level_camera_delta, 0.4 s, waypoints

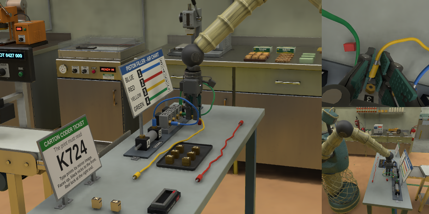R 106 560 1872, 0 100 1, -37 1 -93, 13. Camera 617, -1 27 96, 100 3 0

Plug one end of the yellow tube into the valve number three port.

R498500500500500500488
